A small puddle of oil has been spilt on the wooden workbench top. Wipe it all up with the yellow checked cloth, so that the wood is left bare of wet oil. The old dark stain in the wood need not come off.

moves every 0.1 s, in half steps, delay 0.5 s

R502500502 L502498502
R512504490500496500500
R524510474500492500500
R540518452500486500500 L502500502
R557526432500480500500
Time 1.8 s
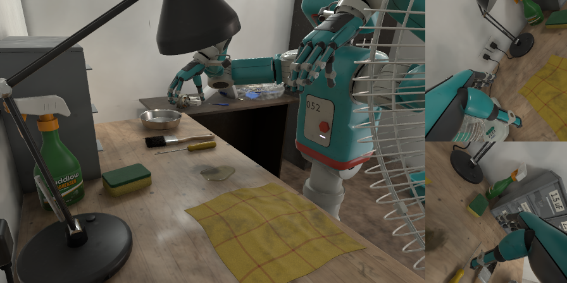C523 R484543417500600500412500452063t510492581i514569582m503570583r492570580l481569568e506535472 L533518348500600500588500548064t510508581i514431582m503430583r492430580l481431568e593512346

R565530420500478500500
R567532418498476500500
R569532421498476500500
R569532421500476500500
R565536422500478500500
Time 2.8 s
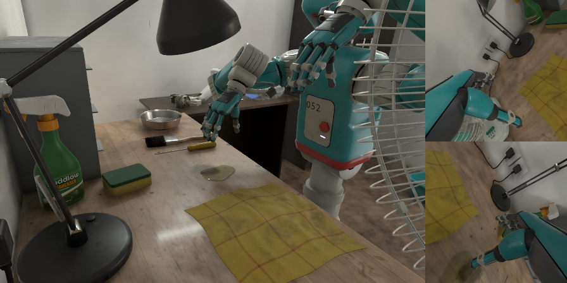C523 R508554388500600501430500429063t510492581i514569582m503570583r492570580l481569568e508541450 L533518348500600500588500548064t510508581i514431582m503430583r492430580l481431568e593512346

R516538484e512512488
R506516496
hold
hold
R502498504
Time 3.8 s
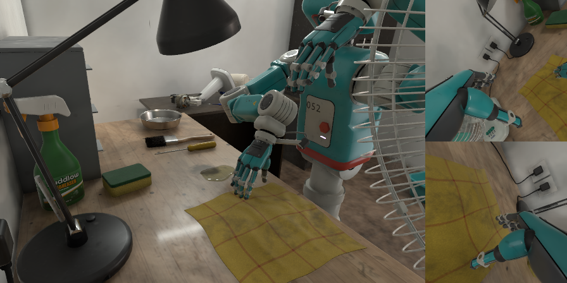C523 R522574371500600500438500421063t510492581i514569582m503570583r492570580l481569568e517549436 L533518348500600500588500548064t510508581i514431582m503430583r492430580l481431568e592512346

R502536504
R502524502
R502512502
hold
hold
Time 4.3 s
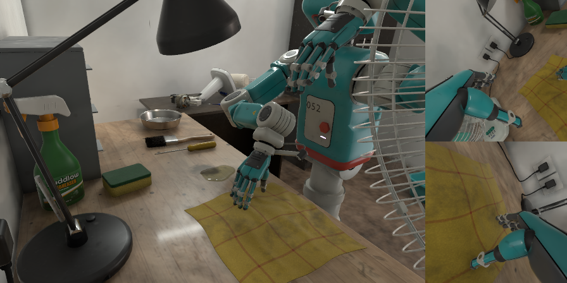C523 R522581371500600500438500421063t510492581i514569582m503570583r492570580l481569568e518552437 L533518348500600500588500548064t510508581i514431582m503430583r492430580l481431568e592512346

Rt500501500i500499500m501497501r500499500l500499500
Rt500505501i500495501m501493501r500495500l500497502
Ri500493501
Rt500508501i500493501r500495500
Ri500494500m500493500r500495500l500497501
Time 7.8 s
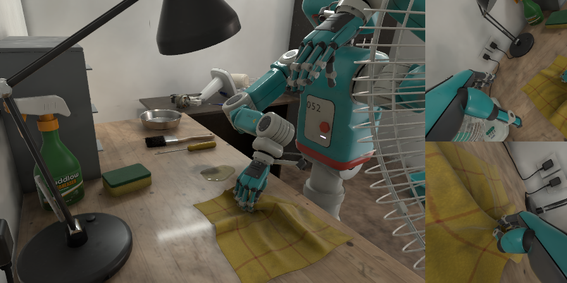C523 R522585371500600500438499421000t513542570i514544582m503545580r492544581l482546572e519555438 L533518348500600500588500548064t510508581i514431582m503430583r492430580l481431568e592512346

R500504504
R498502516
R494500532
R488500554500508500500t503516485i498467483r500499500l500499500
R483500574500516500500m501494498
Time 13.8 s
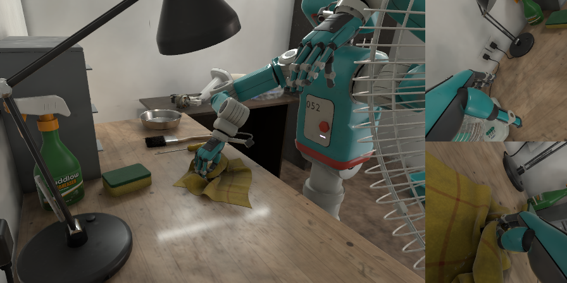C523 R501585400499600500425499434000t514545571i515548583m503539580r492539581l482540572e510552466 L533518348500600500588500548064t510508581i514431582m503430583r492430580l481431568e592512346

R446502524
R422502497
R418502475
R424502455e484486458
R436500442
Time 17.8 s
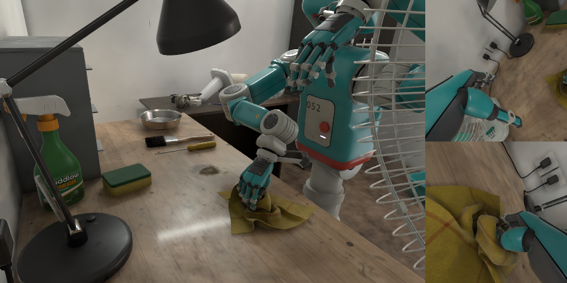C523 R523584372500600500435500424000t514545571i515548583m503539579r492539581l482540572e516548437 L533518348500600500588500548064t510508581i514431582m503430583r492430580l481431568e592512346

R471500584e495482586
R471500578500502500500e501480584
R469502574
R466500566
R462500554
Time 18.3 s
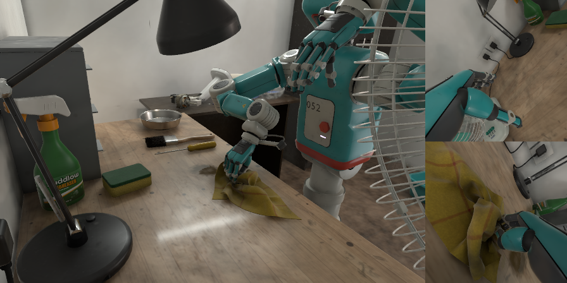C523 R517585397500600500426499432000t514545571i515548583m503539579r492539581l482540572e509550460 L533518348500600500588500548064t510508581i514431582m503430583r492430580l481431568e592512346

R452500524
R450500492
R468502462
R492500444
R514500436
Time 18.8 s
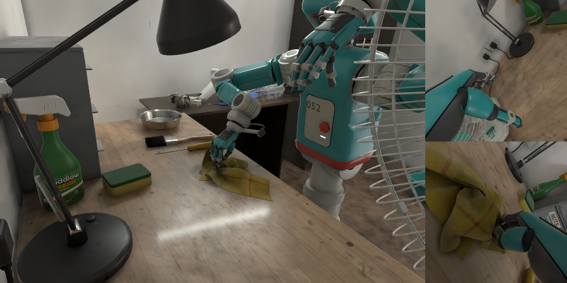C523 R507585418499600500425499434000t514545571i515548583m503539579r492539581l482540572e510545481 L533518348500600500588500548064t510508581i514431582m503430583r492430580l481431568e592512346

R527500432
R533500430e493508424
R537500428500498500500
R539500424500494500500
R543498418500492500500
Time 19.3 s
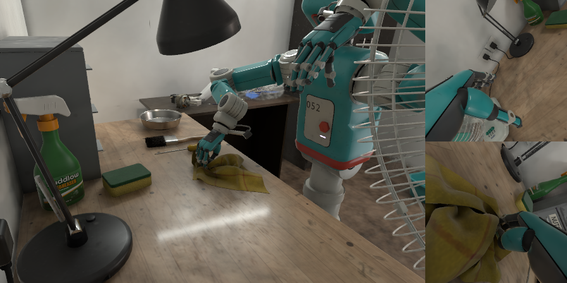C523 R499585412500600500425500434000t514545571i515548583m503539579r492539581l482540572e509544479 L533518348500600500588500548064t510508581i514431582m503430583r492430580l481431568e592512346

R545496412500488500500
R547494408500484500500
R549494408498484500500e533494412
R549494408498484500500e541488412
R549494410500484500500
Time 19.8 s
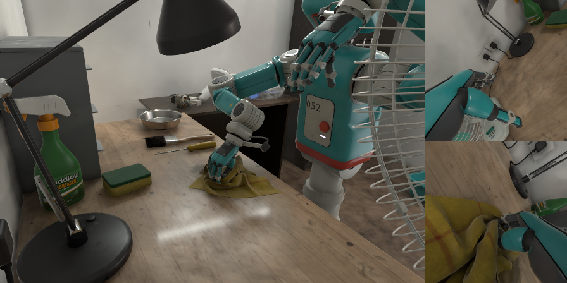C523 R508585392500600500427500432000t514545571i515548583m503539579r492539581l482540572e508547459 L533518348500600500588500548064t510508581i514431582m503430583r492430580l481431568e593512346

R547494412500484500500
R541494426498486500500
R530494444498490500500
R516496472500494500500
R506498494
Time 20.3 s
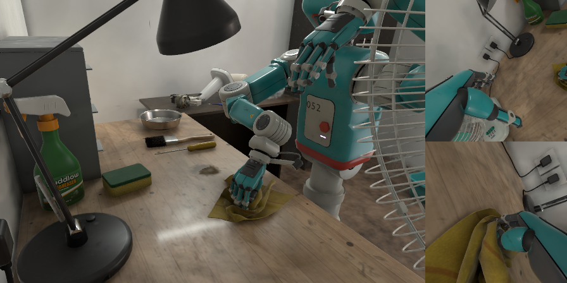C523 R520584368499600500436500423000t514545571i515548583m503539579r492539581l482540572e516546436 L533518348500600500588500548064t510508581i514431582m503430583r492430580l481431568e593512346

hold
R500498506498500500500
hold
hold
R502500504
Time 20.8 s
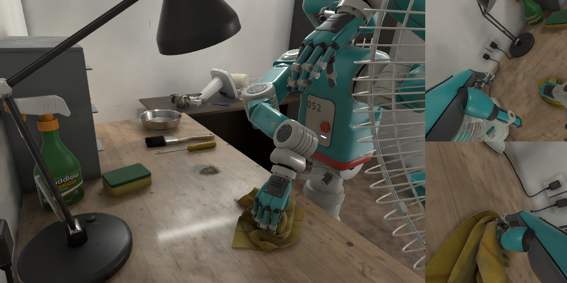C523 R528583352500600501444500417000t514545571i515548583m503538579r492539581l482540572e529544421 L533518348500600500588500548064t510508581i514431582m503430583r492430580l481431568e592512346

Rt502513487i497468485m500498499r500501500
Rt498498502i498479494m500503502r500505500l500505500
Rt496476510i499496499m500509503r500509500l500509500
Rt496468511i499503500m500511503r500511500l500510500
Rt496464509i499505499m500511502l500507500
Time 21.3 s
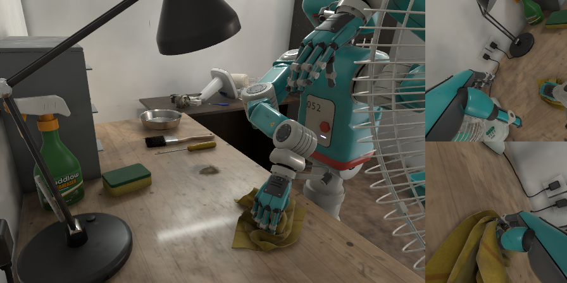C523 R528583353500600500444500417000t514545571i515548583m503538579r492539581l482540572e529544421 L533518348500600500588500548064t510508581i514431582m503430583r492430580l481431568e592512346

Rt498477503m500506501
Rt499489500i500502500m500502500
Rt500496500
R502486508t500491499i500507500m500506500r500507500l500507500
R500468512500502500500t501490499
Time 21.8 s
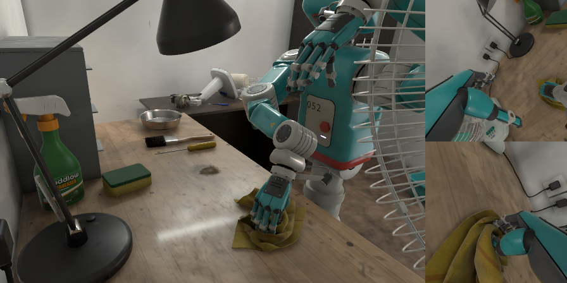C523 R528583352500600500444500417014t511523581i514546583m502547582r492548581l482549572e529544421 L533518348500600500588500548064t510508581i514431582m503430583r492430580l481431568e592512346

R498446520500504500500t501486499i500512500m500512500r500512500l500511498e476468510
R496430530500506500500t500491500i500512500m500512500r500512499l500510496e466454516
R494422544500508500500i500510500m500511500r500511499l500509496e460446524
R490424558500512500500t500497500i500508499m500508500r500508499l500506497e458448534
R487428570500516500500r500504500e458444542
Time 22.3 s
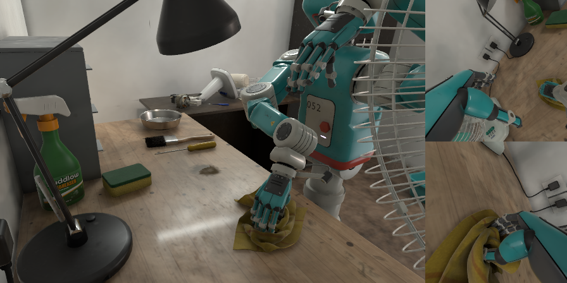C523 R528582353500600500444500417038t509505582i514553583m502553583r492554581l481555573e529544422 L533518348500600500588500548064t510508581i514431582m503430583r492430580l481431568e592512346

R487432578500518500500e462440548
R487434580500520500500
R487436580500520500500
R489444572500518500500
R492456556500514500500
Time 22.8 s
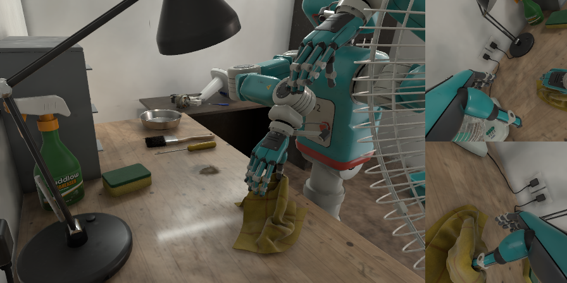C523 R526564363500600500437500422063t510493581i514568582m502569583r492569580l481567568e520532427 L533518348500600500588500548064t510508581i514431582m503430583r492430580l481431568e592512346

R496472536502508500500
R498486518
hold
hold
hold
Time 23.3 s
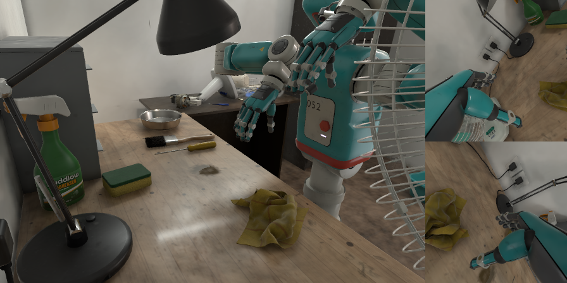C523 R522548382499600499425499434063t510492581i514569582m502570583r492570580l481569568e511521440 L533518348500600500588500548064t510508581i514431582m503430583r492430580l481431568e593511346

hold
hold
R502500502
hold
hold
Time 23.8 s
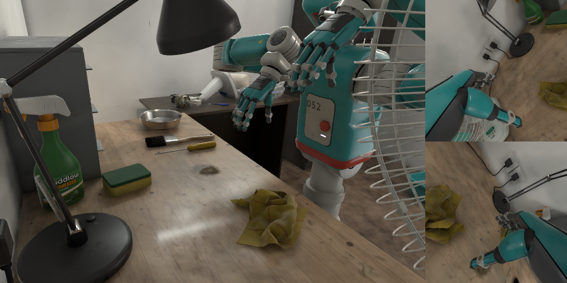C523 R521545385500600500424500435063t510492581i514569582m502570583r492570580l481569568e510519443 L533518348500600500588500548064t510508581i514431582m503430583r492430580l481431568e593512346

hold
hold
hold
hold
hold
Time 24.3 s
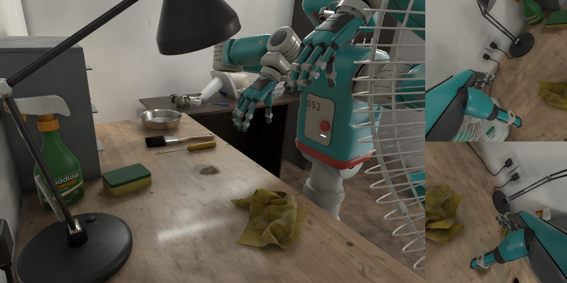C523 R522545385500600500424500435063t510492581i514569582m502570583r492570580l481569568e510519443 L533518348500600500588500548064t510508581i514431582m503430583r492430580l481431568e593511346

hold
hold
hold
hold
hold
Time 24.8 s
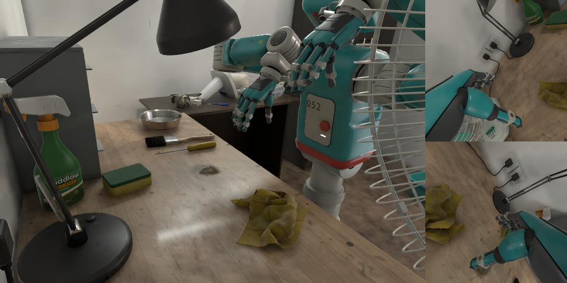C523 R522545385500600500424500435063t510492581i514569582m502570583r492570580l481569568e510519443 L533518348500600500588500548064t510508581i514431582m503430583r492430580l481431568e593511346

hold
hold
hold
hold
hold
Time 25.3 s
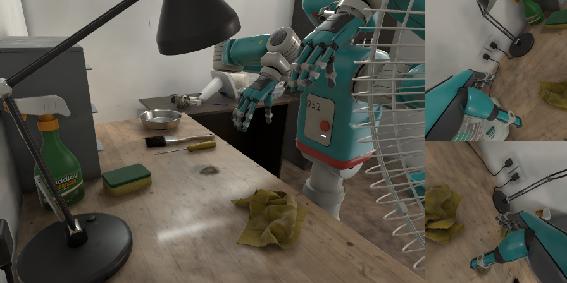C523 R522545385500600500424500435063t510492581i514569582m502570583r492570580l481569568e510519443 L533518348500600500588500548064t510508581i514431582m503430583r492430580l481431568e593511346

hold
hold
hold
hold
hold
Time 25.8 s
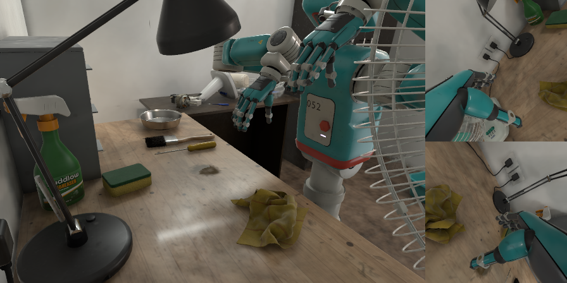C523 R522545385500600500424500435063t510492581i514569582m502570583r492570580l481569568e510519443 L533518348500600500588500548064t510508581i514431582m503430583r492430580l481431568e593511346

done
